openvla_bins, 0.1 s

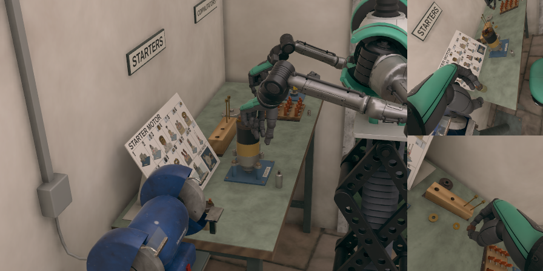R 209 -160 2059, 6 90 43, -93 -11 36, 1, tips 15 35 124, 16 57 125, 7 45 63, -10 42 57, -22 41 51. L 153 2 1385, 5 90 44, 38 39 -84, 24, tips 15 -27 124, 23 -67 125, 6 -66 125, -10 -41 66, -21 -39 60. Base. Camera 956, -5 -90 -44

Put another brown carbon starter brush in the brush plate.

119 129 112 128 127 128 0 128 128 128 128 128 128 128 128 128 128 128 128 128 128 128 128 128 128 128 128 128 65 128 128 128 128 128 128 128 128 128 128 128 128 128 128 128 128 128 128
